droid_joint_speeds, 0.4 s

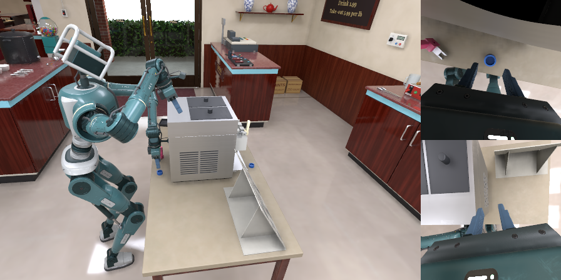R joints 139 67 -98 113 104 -102 52, 400 -310 497, 41 -4 -91, -9 -100 0, 33. L joints 90 -13 -118 90 86 -62 90, 321 -124 83, 6 -1 -100, -25 -97 -1, 55. Torso joints 365. Base. Camera 115 -1279 944, 36 78 -52, 92 -40 3

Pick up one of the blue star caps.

[0.02, -0.02, 0.01, -0.04, 0.02, -0.02, -0.01, 0.70, -0.06, 0.02, 0.01, -0.04, -0.05, -0.02, -0.04, 0.50, -0.013, 0.000, 0.000, 0.000]
